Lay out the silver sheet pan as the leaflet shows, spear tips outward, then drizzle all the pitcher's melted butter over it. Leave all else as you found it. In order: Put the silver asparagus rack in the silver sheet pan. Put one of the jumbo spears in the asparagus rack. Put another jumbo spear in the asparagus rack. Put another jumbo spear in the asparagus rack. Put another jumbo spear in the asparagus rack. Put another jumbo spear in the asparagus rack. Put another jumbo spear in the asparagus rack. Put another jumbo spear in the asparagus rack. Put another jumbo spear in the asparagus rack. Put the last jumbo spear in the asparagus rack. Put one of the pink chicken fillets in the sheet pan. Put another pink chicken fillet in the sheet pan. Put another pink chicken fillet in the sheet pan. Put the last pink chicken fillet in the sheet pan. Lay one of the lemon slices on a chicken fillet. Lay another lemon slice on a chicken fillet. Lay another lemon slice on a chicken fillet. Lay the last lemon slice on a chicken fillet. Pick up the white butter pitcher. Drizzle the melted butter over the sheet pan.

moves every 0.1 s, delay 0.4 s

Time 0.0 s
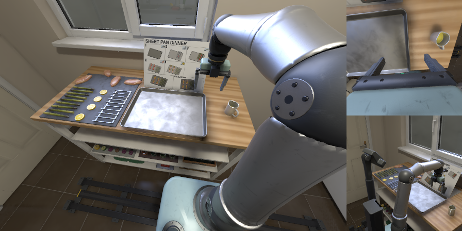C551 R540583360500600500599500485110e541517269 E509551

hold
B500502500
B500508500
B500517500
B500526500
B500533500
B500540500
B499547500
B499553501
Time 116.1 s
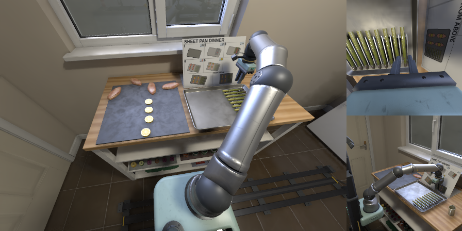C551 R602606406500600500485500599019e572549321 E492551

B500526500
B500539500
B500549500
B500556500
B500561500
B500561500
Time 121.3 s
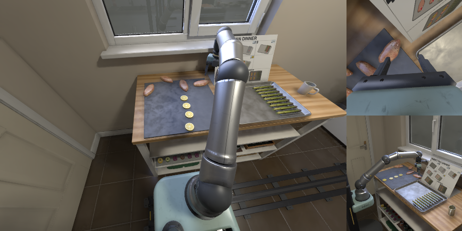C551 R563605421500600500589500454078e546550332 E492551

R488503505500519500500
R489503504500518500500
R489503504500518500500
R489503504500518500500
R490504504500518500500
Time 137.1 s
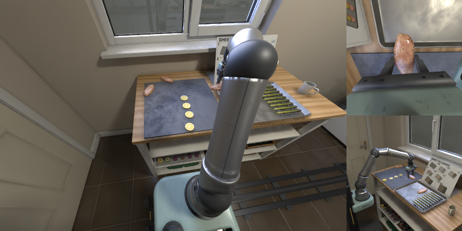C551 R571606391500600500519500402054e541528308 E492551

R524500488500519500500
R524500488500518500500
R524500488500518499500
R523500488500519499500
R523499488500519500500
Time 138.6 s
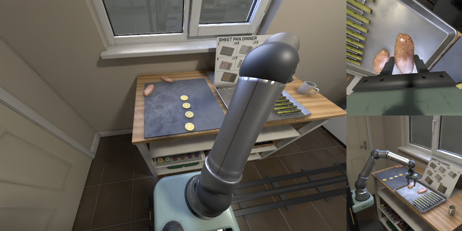C551 R610607371500600500422500437054e550529307 E492551

R521511489500518500500
R518512491500517500500
R510508495500510500500
hold
hold
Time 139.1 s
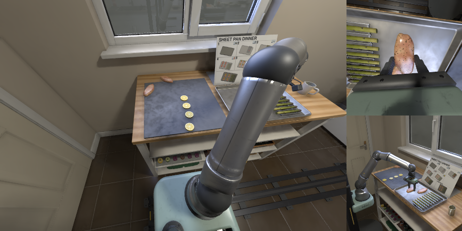C551 R623611365501600500405500469054e554532309 E492551

R500499500
R500501500
R500510501
R500518501
R500520501
R500517500
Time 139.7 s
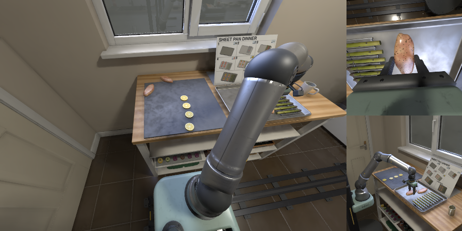C551 R628614362500600500401500484054e556534311 E492551

R500512500
R500507500
hold
R500501500500500500518
hold
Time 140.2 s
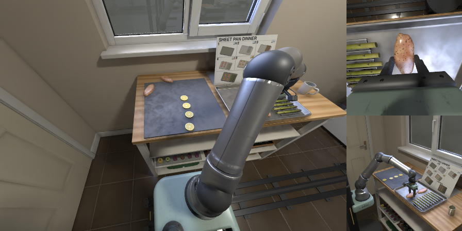C551 R628622363500600500401500484054e557536313 E492551

hold
hold
hold
hold
R499482500500499500500
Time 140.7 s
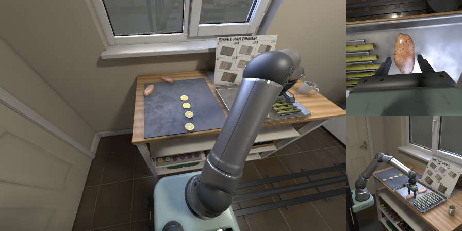C551 R628624363500600500401500484072e558536314 E492551

R496465501500496500500
R488461503500490500500
R479467506500484500506
R469475508500482500500
R462483509500481500500
R460491511499481500500
R459496511499481500500
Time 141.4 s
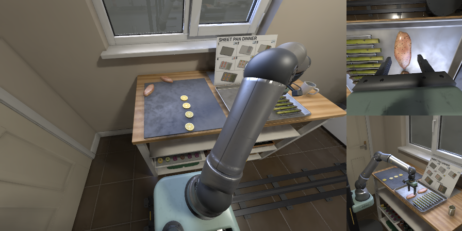C551 R626613363500600500403500477072e555533310 E492551

R458500511500481501500
R457500510500481501500
R458500511500481500500
R458500512500481500500
R458500511500482500500
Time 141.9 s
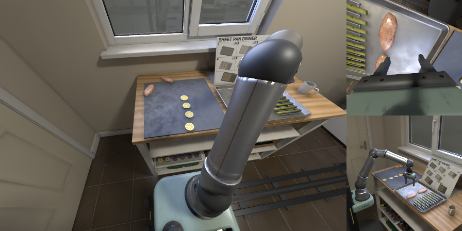C551 R605604369501600500417501444078e546527303 E492551

R458500511500482500500
R458500511500481501500
R458501511499481501500
R458500511499481500500
R457500511500481500500
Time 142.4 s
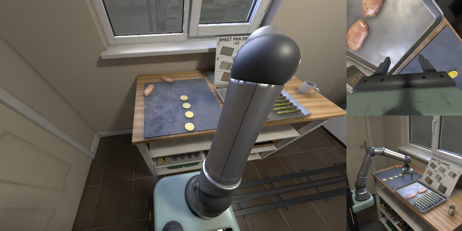C551 R582604375501600500442501418078e539523298 E492551

R458500511500481500500
R458501511500481501500
R458501511500482501500
R458500511500482500500
R458500511500481500500
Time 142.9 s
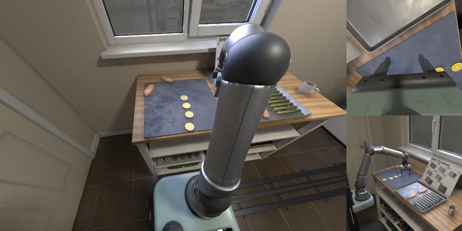C551 R559604381501600500476500403078e533523297 E492551

R458500511500481500500
R458500511500481500500
R457500511500481501500
R458501511500481501500
R459501511500481500500
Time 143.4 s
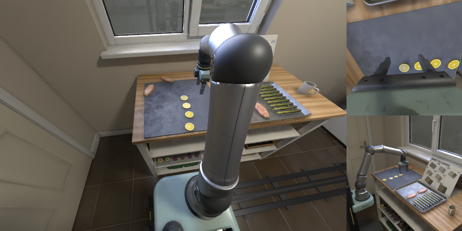C551 R535605387501600500512500401078e528524299 E492551

R458500511500481500500
R458500511500482500500
R458501511500482500500
R458501511500481500500
R457500511500481501500
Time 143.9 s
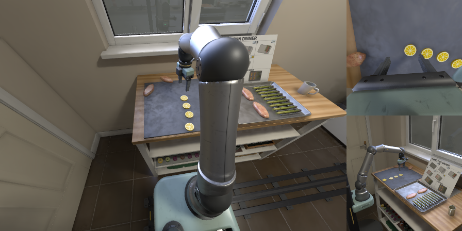C551 R512605393501600500547499412078e523527305 E492551

R458500511500481501500
R458501511500481500500
R458502511500482500500
R458504511500481500500
R459505511500481501500
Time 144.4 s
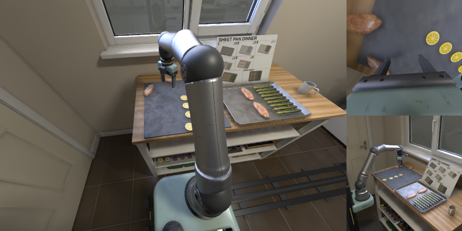C551 R489605399501600499575499434078e515533313 E492551

R463508510500483501500
R470510508501486500500
R482507505501492500500
hold
hold
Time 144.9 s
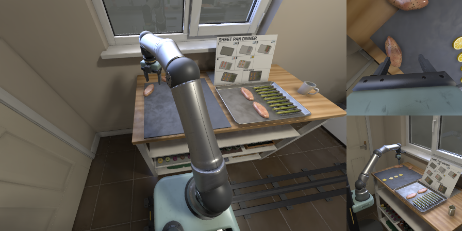C551 R465606405501600499594499465078e505545324 E492551

R500500500500500500500
hold
hold
R502514497500504500500
R504528496500508500500
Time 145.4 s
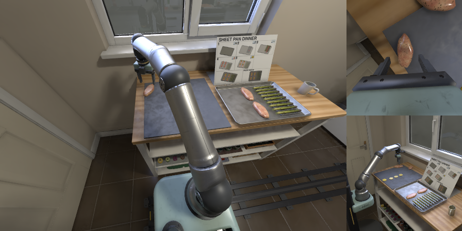C551 R457609407501600500598499478078e500551327 E492551

R503529497500506500500
R501524499e504501503
R500517500
R501511500
R500505500
hold
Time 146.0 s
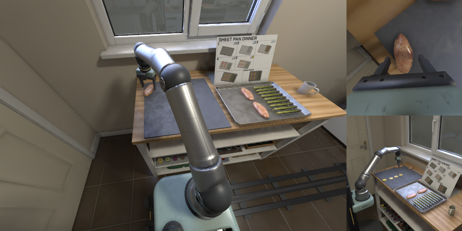C551 R458619406501600500596499471078e500550327 E492551

hold
R500500499500500500496
hold
R500500500
R500500500500500500496
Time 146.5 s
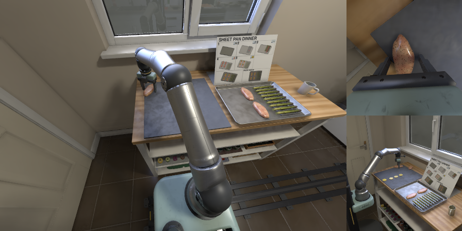C551 R458623406501600500596499471078e501551328 E492551

hold
R500500500500500500496
hold
R501500500500500500496
hold
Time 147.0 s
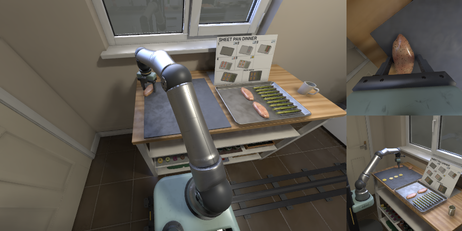C551 R458624406501600500596499471070e501551328 E492551

R500500500500500500496
hold
R500500500500500500496
hold
R500500500500500500496
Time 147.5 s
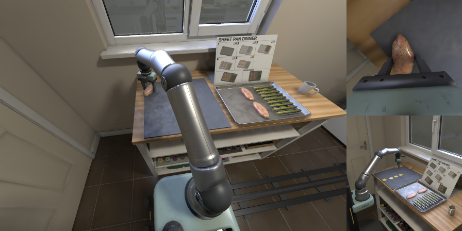C551 R458623406500600500596500471058e501551328 E492551

hold
R500500500500500500496
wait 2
R501482500500500500506
R506464500500499500500
R521461498500497500500
R537470497500496500500
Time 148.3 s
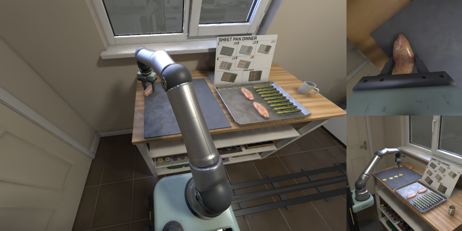C551 R458624406501600500596500471054e501551328 E492551

R548480495500495500500
R552489494499495500500
R553496495499495500500
R554499495500495500500
R555499495500495500500
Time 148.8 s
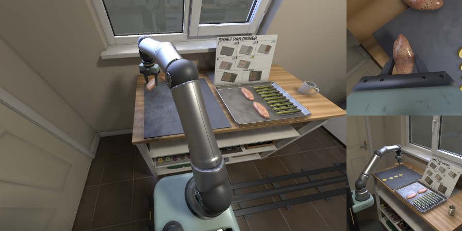C551 R467609405500600500597500474054e507545324 E492551

R555499495500495500500
R554500495500495499500
R554499495500496499500
R554499495500496500500
R554499494499495500500
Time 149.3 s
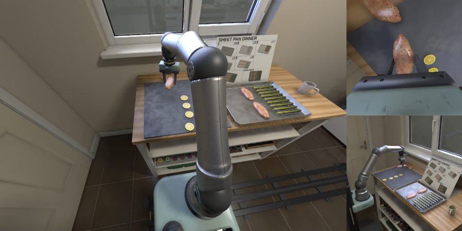C551 R497606402500600500599500484054e522534316 E492551

R554500495499495500500
R554500495500495500500
R554499495500495500500
R553499495500495499500
R554500495500495499500
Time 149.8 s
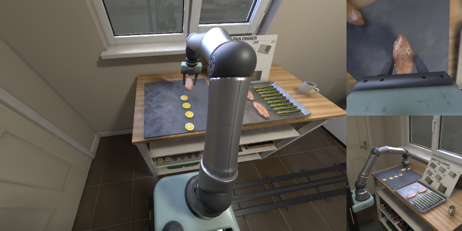C551 R527606399500600500600500493054e533530311 E492551

R554500495500495500500
R554502495500495500500
R554504495500495500500
R553508495500496500500
R550513495500496500500
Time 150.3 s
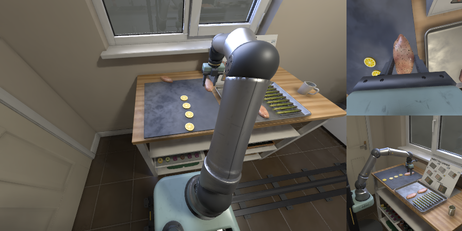C551 R556606397501600500600499503054e543530309 E492551

R542516496500496499500
R532516497500497499500
R517510499500498500500
hold
hold
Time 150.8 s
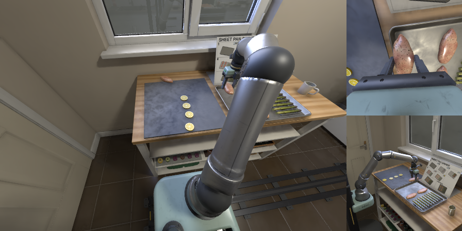C551 R586610394500600499599500512054e554533311 E492551

R500500500
hold
R500505500
R499514500
R499519501
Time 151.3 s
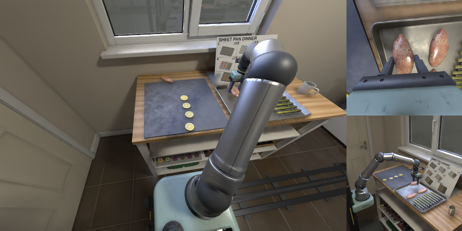C551 R594614393500600499599500515054e558536313 E492551

R500518501
R500515500
R500510500
R500505500
hold
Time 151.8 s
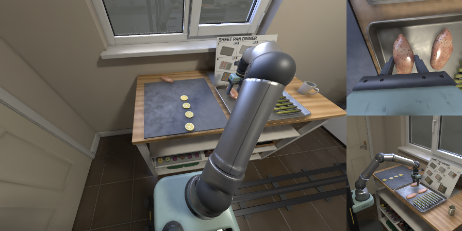C551 R594620393500600499599500515054e559537314 E492551

R500500500500500500518
hold
hold
hold
hold
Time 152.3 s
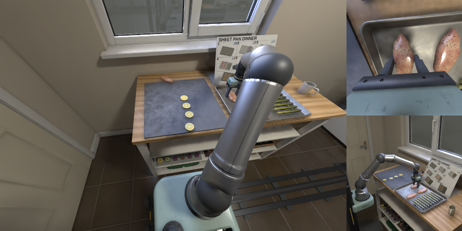C551 R594625394500600499599500515054e559538315 E492551

hold
R499482500501499500500
R496465501501498501500
R485459505502496502500
R473464511503493503506
R461473515503492503500
R453485517503492503500
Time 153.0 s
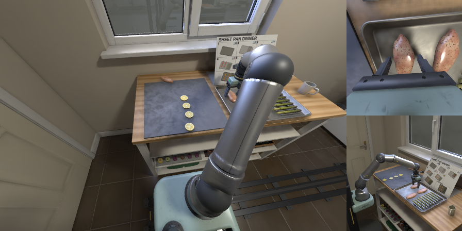C551 R594622393500600500599500516072e559537314 E492551

R450494519504491503500
R450498518504491503500
R450501519504492503500
R449501519504492503500
R450500518504492502500
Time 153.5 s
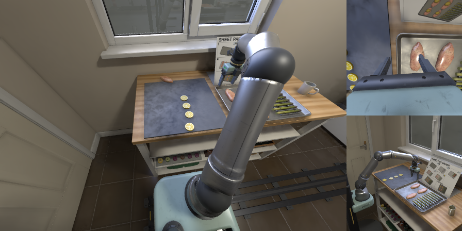C551 R578605400495600505596503528078e553533311 E492551

R450500519505492502500
R450499519505491503500
R450500519505491503500
R450501519505492502500
R449500518505492502500e490509512
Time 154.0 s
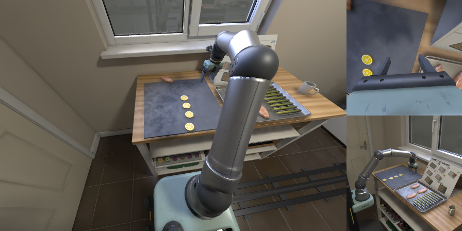C551 R550605410489599511590505543078e546534314 E492551

R449500519505492502500e489510513
R451502519505492502500
R449504518505492502500
R452507518505492502500
R460511515505493502500
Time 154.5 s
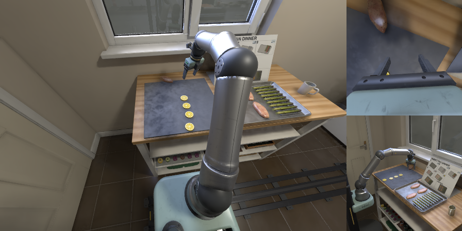C551 R522604420483597518582504558078e540537320 E492551

R470512511504495501500
R483507506503497501500
hold
R501500500500500500500
R500500500
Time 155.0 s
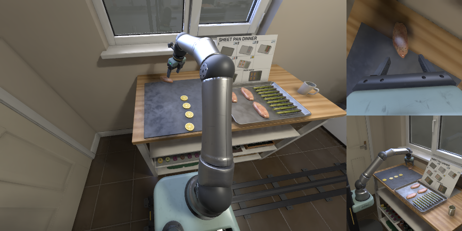C551 R496608430476594523572501569078e531544328 E492551

hold
R499502501
R494511506500499500500
R490520511500497500500
R489523511
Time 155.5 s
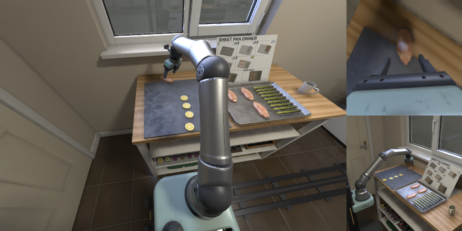C551 R491610431475594524570500571078e530546330 E492551

R490520509
R492516507
R495512506
R497508503
R498505501
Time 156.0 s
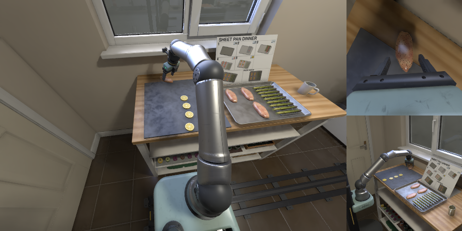C551 R488617435475594523568500573078e528551334 E492551

hold
hold
R500500500500500500496
hold
R500500500500500500496
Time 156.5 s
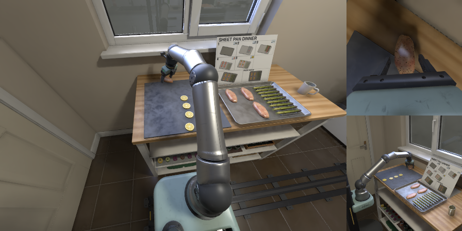C551 R485623437475594524568500573078e526556337 E492551

hold
R500500500500500500496
hold
R500500500500500500496
hold
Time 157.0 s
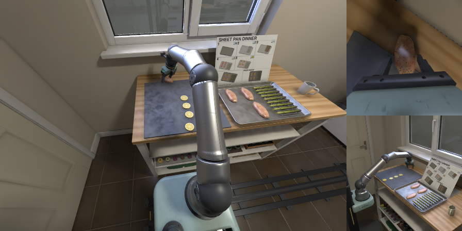C551 R485623437475594524568500573070e526556338 E492551

R500500500500500500496
hold
R500500500500500500496
hold
R500500500500500500496
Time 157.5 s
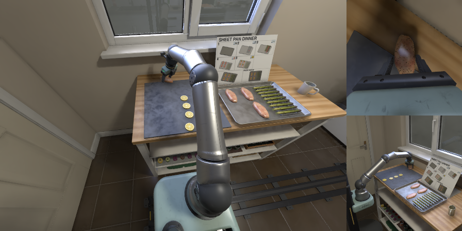C551 R485623437475594524568500573062e526556337 E492551

hold
R500500500500500500496
hold
R500500500500500500506
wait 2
R506484494
R512469488500501500500
R516467486497506501500
R516478488494512502500
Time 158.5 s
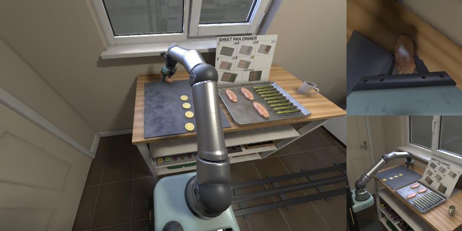C551 R485623437475594524568500573054e526556337 E492551

R516486488493515502500
R517489487492517502500
R518492488492518502500
R518494487492517502500
R519495487493517502500
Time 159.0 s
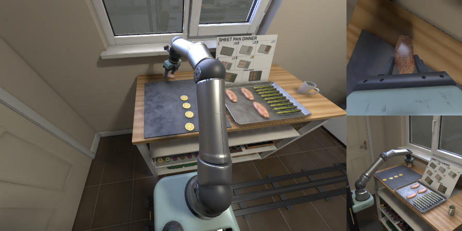C551 R491611432476594522575504566054e529548332 E492551

R519496487493517501500
R519497487492517501500
R518499487492518501500
R519499487493518500500
R519498486493517500500
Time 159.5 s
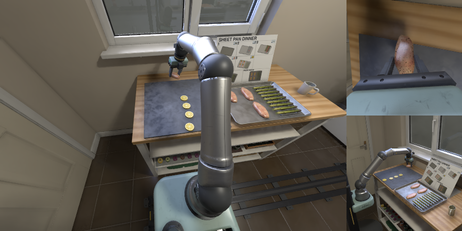C551 R501607425478596516592515537054e531543327 E492551

R520500487493517500500
R519500487493518500500
R519500487494518499500
R519500487494517499500
R519499487493518499500
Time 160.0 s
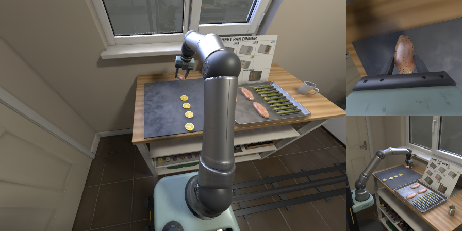C551 R512606418481598509598519502054e532539323 E492551

R519500487493518499500
R519500487494518499500
R520499487494518498500
R519499487494517498500
R519500487494517498500
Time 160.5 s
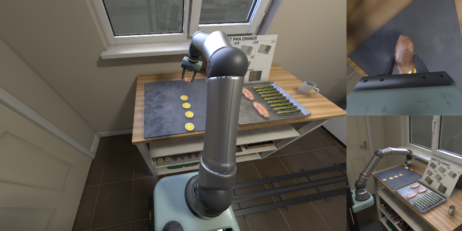C551 R522606411485599503593516466054e534536319 E492551

R519500487494518498500
R519500487494518497500
R519499487495518497500
R519499487495518497500
R519500487494518496500
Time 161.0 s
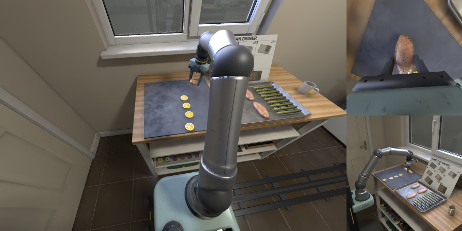C551 R533606403487599496576507436054e535534316 E492551

R519500487494518496500
R519499487495517496500
R520499487496517496500
R519500487495518496500
R519499487495518495500
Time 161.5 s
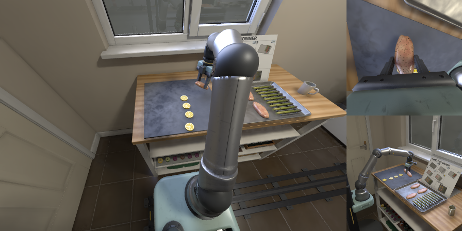C551 R544606396491599490549496413054e535532314 E492551

R519500487495517495500
R518499487496517495500
R519500487496518495500
R519499487496518495500
R520499487496518494500
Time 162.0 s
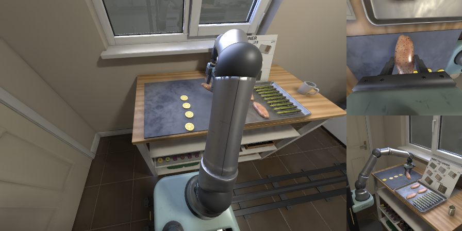C551 R554606389494598483517484403054e536531313 E492551

R520500487495517494500
R519500487496517494500
R519500487496517493500
R518499487496517493500
R519500488496517493500
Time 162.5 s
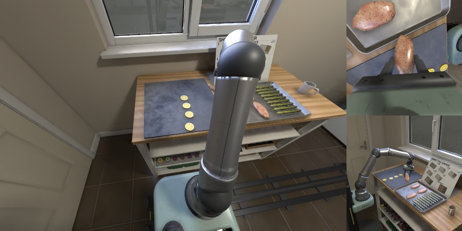C551 R565606382497597477481477405054e537531312 E492551

R520500487497517493500
R519501487497517493500
R519502487497517492500
R519502487497517492500
R518502487497517492500
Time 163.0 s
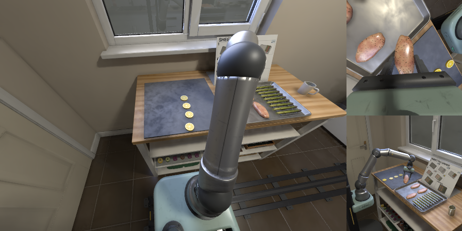C551 R575606375500595470448475418054e537531312 E492551

R518504488497517492500
R518505488497516492500
R519506487497516491500
R518507488497517491500
R517508489497517491500
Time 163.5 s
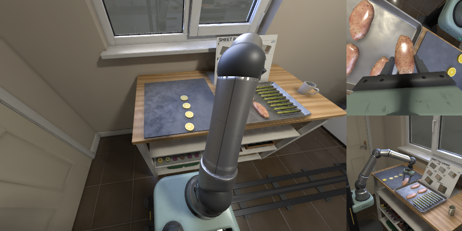C551 R586607368503593465421480441054e538532313 E492551

R517509488498516490500
R515510489498514491500
R509506494499508495500
R503502499500503498500
hold
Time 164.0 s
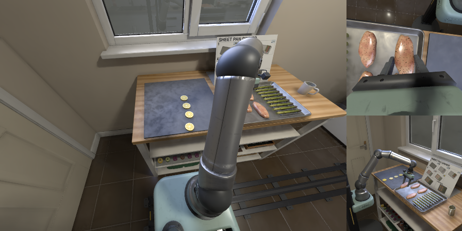C551 R596611361506591458405492471054e539534316 E492551

hold
R499509501e503501501
R498519501
R499521500
R499517500
